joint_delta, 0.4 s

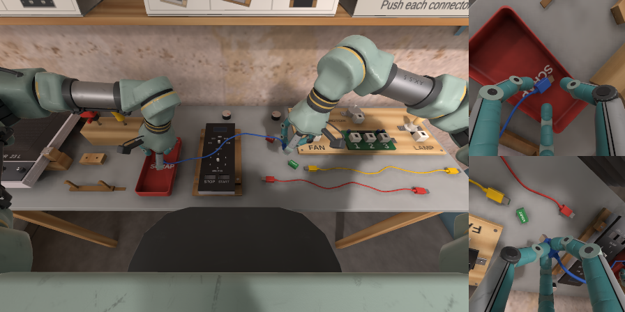R joints 82 45 -74 120 -122 110 129, 424 -153 108, 0 20 -98, 0 98 20, 5, tips 0 -4 144, 14 6 145, -12 5 146. L joints 93 39 -103 120 -141 121 117, 430 236 52, 5 32 -94, 21 92 33, 43, tips 0 30 147, 26 -15 147, -25 -15 146. Torso joints 346. Base. Head 0 54. Camera 99 0 520, 58 0 -82, 0 -100 0

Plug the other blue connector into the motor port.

R500500500500500500500510t500502499i464491473m536491473 L491505501497497490499501t500500500i500500500m500500500 B500500500 E499499
